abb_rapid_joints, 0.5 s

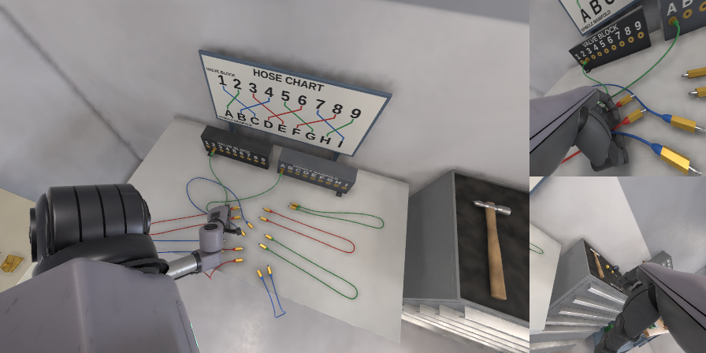R joints -25 15 140 0 -50 0, 406 -311 295, 48 -16 -86, 87 20 44, 96, tips 15 -12 123, 26 105 124, 5 106 125, -16 106 122, -40 102 103. L joints -39 2 98 -44 -50 103, 186 365 -1, 12 -4 -99, -30 -95 0, 12, tips 15 -27 108, 23 -66 109, 5 -43 74, -11 -40 66, -27 -38 60. Torso joints 601. Base. Head 62 62. Camera 190 57 896, 22 41 -88, 88 -47 0
T_ROB_R: MoveAbsJ [-24.9,14.8,139.9,-0.3,-50.1,-0.1], vmax, fine, tool0;
T_ROB_R: g_MoveTo 96.0;
T_ROB_R: Set_thumb [15.1,-12.1,123.0];
T_ROB_R: Set_index [25.9,105.5,124.4];
T_ROB_R: Set_middle [5.0,106.4,125.3];
T_ROB_R: Set_ring [-16.1,106.3,121.7];
T_ROB_R: Set_little [-39.7,102.1,103.1];
T_ROB_L: MoveAbsJ [-39.3,1.8,97.9,-44.1,-49.9,102.6], vmax, fine, tool0;
T_ROB_L: g_MoveTo 12.3;
T_ROB_L: Set_thumb [15.1,-27.3,108.4];
T_ROB_L: Set_index [22.6,-65.6,109.4];
T_ROB_L: Set_middle [5.0,-43.5,74.2];
T_ROB_L: Set_ring [-11.3,-40.4,66.1];
T_ROB_L: Set_little [-27.1,-38.0,59.6];
Set_torso [601.5];
Set_base [0.0,0.0,0.0];
Set_head [61.8,62.1];

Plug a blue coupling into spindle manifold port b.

T_ROB_R: MoveAbsJ [-24.9,14.9,139.9,-0.2,-50.1,0.0], vmax, fine, tool0;
T_ROB_R: Set_thumb [15.0,-12.0,123.1];
T_ROB_R: Set_index [25.9,105.4,124.4];
T_ROB_R: Set_middle [5.0,106.3,125.3];
T_ROB_R: Set_ring [-16.1,106.2,121.8];
T_ROB_R: Set_little [-39.7,102.0,103.2];
T_ROB_L: MoveAbsJ [-36.3,1.3,96.6,-43.4,-50.9,101.1], vmax, fine, tool0;
T_ROB_L: Set_thumb [15.1,-27.5,108.4];
T_ROB_L: Set_index [22.2,-65.3,109.3];
T_ROB_L: Set_middle [5.0,-43.6,73.5];
T_ROB_L: Set_ring [-11.4,-40.4,65.8];
T_ROB_L: Set_little [-27.4,-38.1,59.4];
Set_base [0.1,0.1,0.0];
